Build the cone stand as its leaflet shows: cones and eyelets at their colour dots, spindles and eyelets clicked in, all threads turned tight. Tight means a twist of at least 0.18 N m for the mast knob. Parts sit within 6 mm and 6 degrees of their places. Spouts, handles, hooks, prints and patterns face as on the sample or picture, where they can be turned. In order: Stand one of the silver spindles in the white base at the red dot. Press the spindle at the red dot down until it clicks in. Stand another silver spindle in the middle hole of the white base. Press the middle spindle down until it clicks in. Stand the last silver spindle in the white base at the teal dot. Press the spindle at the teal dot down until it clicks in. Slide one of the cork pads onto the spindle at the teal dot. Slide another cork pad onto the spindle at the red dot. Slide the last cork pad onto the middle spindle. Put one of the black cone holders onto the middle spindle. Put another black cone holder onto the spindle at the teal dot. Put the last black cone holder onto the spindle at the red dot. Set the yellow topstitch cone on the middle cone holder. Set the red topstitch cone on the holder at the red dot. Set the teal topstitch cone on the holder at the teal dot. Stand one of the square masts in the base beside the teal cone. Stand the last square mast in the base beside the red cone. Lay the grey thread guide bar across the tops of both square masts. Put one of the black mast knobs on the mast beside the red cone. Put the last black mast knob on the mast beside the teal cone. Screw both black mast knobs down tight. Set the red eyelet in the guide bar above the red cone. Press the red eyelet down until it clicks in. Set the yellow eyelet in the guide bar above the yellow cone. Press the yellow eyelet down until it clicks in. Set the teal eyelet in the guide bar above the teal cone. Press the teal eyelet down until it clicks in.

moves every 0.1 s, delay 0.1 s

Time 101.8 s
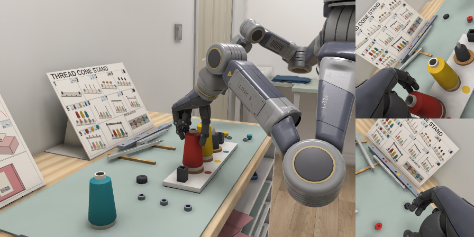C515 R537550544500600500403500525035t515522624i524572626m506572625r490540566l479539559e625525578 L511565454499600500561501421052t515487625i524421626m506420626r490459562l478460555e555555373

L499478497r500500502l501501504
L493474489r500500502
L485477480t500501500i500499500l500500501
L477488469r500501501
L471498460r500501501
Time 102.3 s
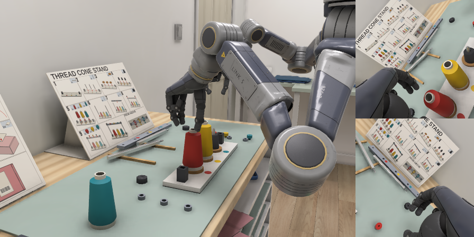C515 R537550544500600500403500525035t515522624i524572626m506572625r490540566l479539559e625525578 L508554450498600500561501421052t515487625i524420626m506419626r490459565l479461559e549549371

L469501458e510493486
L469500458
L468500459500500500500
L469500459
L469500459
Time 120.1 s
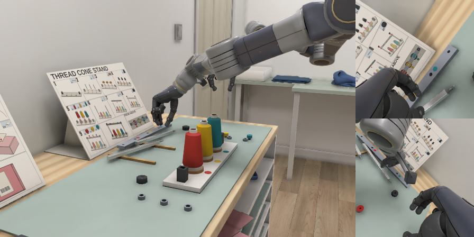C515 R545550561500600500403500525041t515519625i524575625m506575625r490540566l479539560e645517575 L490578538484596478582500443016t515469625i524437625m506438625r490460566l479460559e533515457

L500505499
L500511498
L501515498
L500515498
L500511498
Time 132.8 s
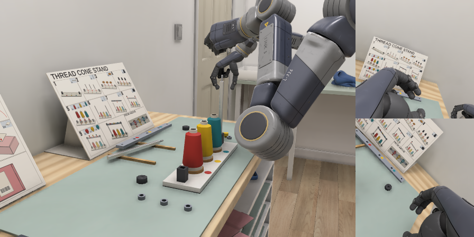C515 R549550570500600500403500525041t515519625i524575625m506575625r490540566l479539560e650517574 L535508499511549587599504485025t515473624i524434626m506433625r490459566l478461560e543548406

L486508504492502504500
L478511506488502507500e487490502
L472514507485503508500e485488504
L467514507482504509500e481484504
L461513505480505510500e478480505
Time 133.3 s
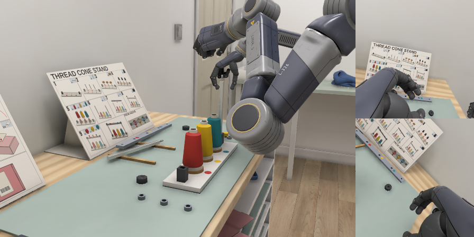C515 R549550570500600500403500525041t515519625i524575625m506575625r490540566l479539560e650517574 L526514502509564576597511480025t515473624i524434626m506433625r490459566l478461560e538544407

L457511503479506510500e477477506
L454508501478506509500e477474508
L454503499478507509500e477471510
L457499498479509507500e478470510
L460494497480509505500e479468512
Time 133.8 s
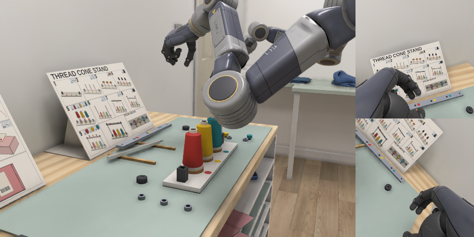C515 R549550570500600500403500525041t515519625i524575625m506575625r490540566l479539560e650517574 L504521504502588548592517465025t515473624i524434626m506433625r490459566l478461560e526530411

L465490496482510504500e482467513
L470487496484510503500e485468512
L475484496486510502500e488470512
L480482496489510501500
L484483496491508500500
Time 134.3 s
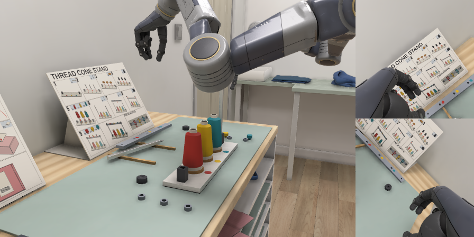C515 R549550570500600500403500525041t515519625i524575625m506575625r490540566l479539560e650517574 L482516502500599512581507441025t515473624i524434626m506433625r490459566l478461560e516513418

L488484497493507500500
L492487498496506501500
L496491498498504501500
L498495498499502500500
hold
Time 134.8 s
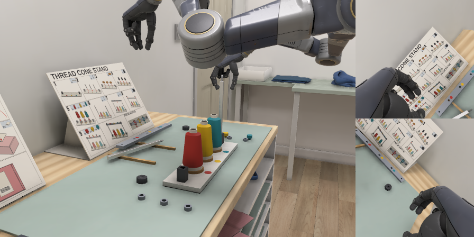C515 R549550570500600500403500525041t515519625i524575625m506575625r490540566l479539560e650517574 L476508501500600500572500431025t515473624i524434626m506433625r490459566l478461560e514502422

hold
L502511499499500501500t500499500i500501500m500501500
L502523499497500503500
L501536499496500504500
L501546499495500505500
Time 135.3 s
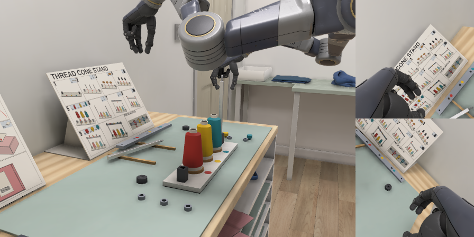C515 R549550570500600500403500525041t515519625i524575625m506575625r490540566l479539560e650517574 L476511501499600499572500431024t515473624i524434626m506434625r490459566l478461560e514505421

L502552499494500505500
L502553500494500506500e509525495
L502554500494500506500e509522495
L501554499494499506500
L501553499495499506500
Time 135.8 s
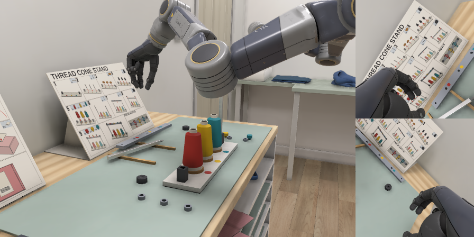C515 R549550570500600500403500525041t515519625i524575625m506575625r490540566l479539560e650517574 L476541501488598487572500431023t515472624i524435626m506434625r490459566l478461560e519519418

L502553500494500505500
L502552500494500505500
L502548500495500505500e509514503
L502538500497501504500
L501525499
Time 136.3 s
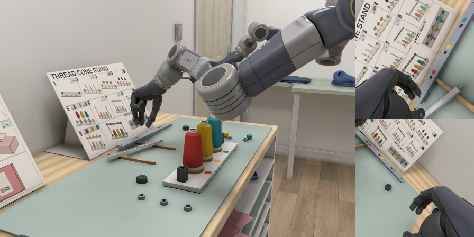C515 R549550570500600500403500525041t515519625i524575625m506575625r490540566l479539560e650517574 L476570501478595477573500431023t515472624i524435626m506434625r490459566l478461560e525530419

L501513498500500501500
hold
hold
hold
hold
L500508499
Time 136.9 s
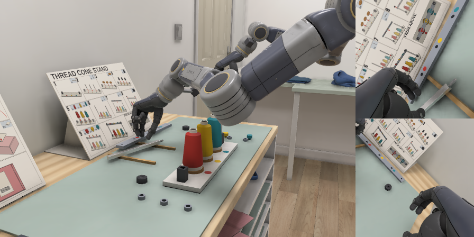C515 R549550570500600500403500525041t515519625i524575625m506575625r490540566l479539560e650517574 L476577501476594476572501431023t515472624i524435626m506434625r490459566l478461560e527532419

L500516500499500500500
L500518500
L500514499500501500500t500496500i500505500m500504500
L501509499t500495500i500506500
L501505499t500495500i500506500m500505500
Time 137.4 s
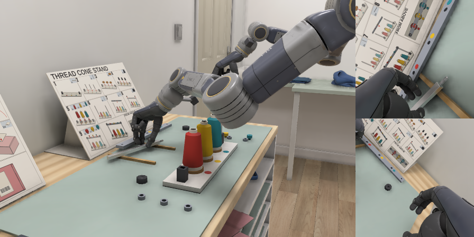C515 R549550570500600500403500525041t515519625i524575625m506575625r490540566l479539560e650517574 L476585501476594475572500430018t515470624i524437626m506436625r490459566l478461560e529534420

L501502499t500495500i500506500m500505500
Lt500495500i500506500m500505500
Lt500499500i500503499m500505500
Lt500500499i500501499m500505500
Lt500494498i499505498m500501499
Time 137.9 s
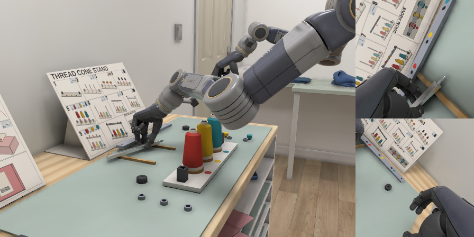C515 R549550570500600500403500525041t515519625i524575625m506575625r490540566l479539560e650517574 L476586501476594475572500430009t515467625i524443626m506443626r490459566l478461560e529535420

Lt502484496i498508498m500504498r500500498l501500498
Lt503476492i498511497m499507496r500500497
Lt503475490i497513495m499510495r500500497l501500497
L501498499i497514495r500500497
L501491499t503476491r500500497l500500498
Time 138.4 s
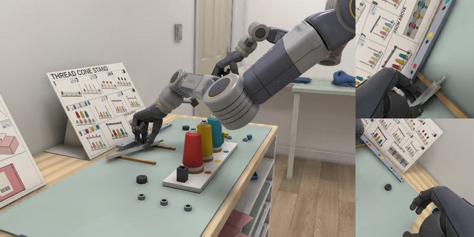C515 R549550570500600500403500525041t515519625i524575625m506575625r490540566l479539560e650517574 L476586501476594475572500430006t515464624i524444626m506443625r490459563l479460557e529535420

L501481498501500499500t503477491m499511494r500500497l500500498
L502473492504499498500e495494489
L505469485507498496500r500499497l500499498e497497480
L508464478511498493500e502501473
L510459473514497491500t504476491r500499497l500499498e506504469
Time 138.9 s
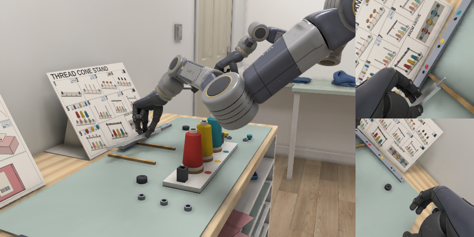C515 R549550570500600500403500525041t515519625i524575625m506575625r490540566l479539560e650517574 L477574497481597482573502431006t514465624i524445626m506443625r490459559l479460554e528533414

L511458471515497491500e508504470
L511459472515497490500e508504473
L511459472515497490500r499499499l500499499e508503476
L511459471515497490500e509502478
L511463471515498490500e511504480
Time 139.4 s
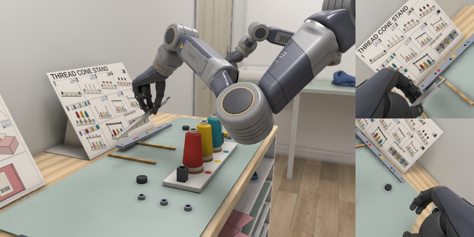C515 R549550570500600500403500525041t515519625i524575625m506575625r490540566l479539560e650517574 L483551483500600510577506437006t514465625i524445626m506443625r490458556l478458552e532536398

L512470470515498491500e514507482
L513479468515497491500e520512483
L513487467515497490500e526515485
L514494466515497490500
L514499466515497490500
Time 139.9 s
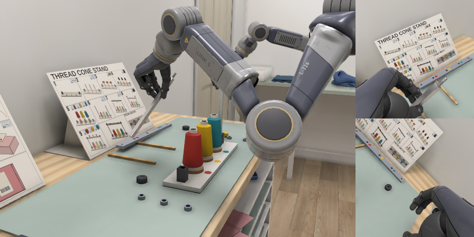C515 R549550570500600500403500525041t515519625i524575625m506575625r490540566l479539560e650517574 L490538467516591537582509443006t514465625i524445626m506443625r490458556l478458551e542542387

L515501466515498491500
L515502465514498491500
L515501465514497490500
L515501466515497490500
L514502467515498491500
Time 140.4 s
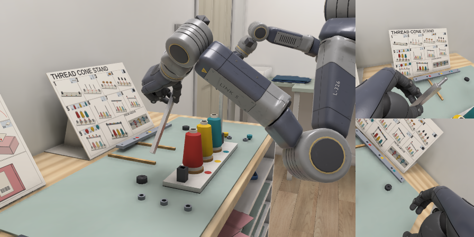C515 R549550570500600500403500525041t515519625i524575625m506575625r490540566l479539560e650517574 L498538449529573562587508450006t514465625i524445626m506443625r490458556l478458551e561552386

L513502469514498491500
L510502476514497490500
L507502484515497490500
L504502491515498491500
L502503496513498492500
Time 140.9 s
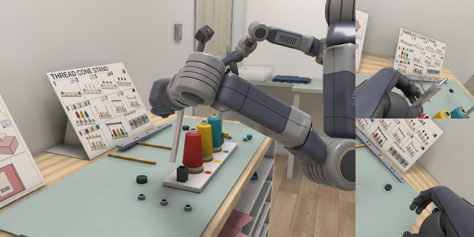C515 R549550570500600500403500525041t515519625i524575625m506575625r490540566l479539560e650517574 L503539436536546581590504457006t514465625i524445626m506443625r490458556l478458551e572557390

L501507499508499494500
L501510499504500497500
L501507500
hold
L501500500
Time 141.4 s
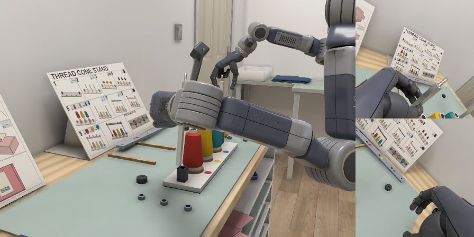C515 R549550570500600500403500525041t515519625i524575625m506575625r490540566l479539560e650517574 L503542436538534586591502459006t514465625i524445626m506443625r490458556l478458551e576559394

hold
L501499499500499500500
L501500499500498498500
L501500499500496496500e504501500
L501500499500496496500
L502500498500496496500
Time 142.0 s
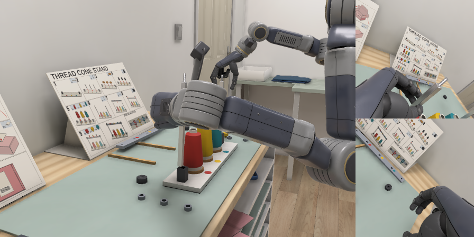C515 R549550570500600500403500525041t515519625i524575625m506575625r490540566l479539560e650517574 L503542436536533587593498462006t514465625i524445626m506443625r490458556l478458551e577559394

hold
hold
hold
L500500500t505476491i497514494
L500500501
L501501501
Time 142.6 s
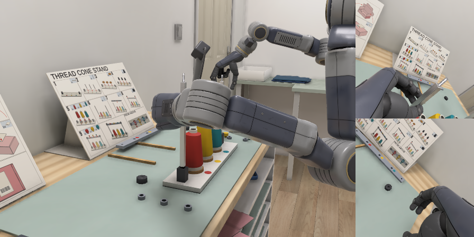C515 R549550570500600500403500525041t515519625i524575625m506575625r490540566l479539560e650517574 L503542436535532588594496465006t514465625i524445626m506443625r490458556l478458551e578560395

L501503500
L501505500
L501505500
L501505499
L500499499500500500500
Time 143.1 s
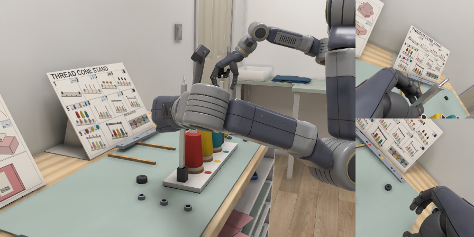C515 R549550570500600500403500525041t515519625i524575625m506575625r490540566l479539560e650517574 L503543437535532588594496465006t515465625i524445626m506444625r490458556l478458551e578560396

hold
hold
hold
hold
hold
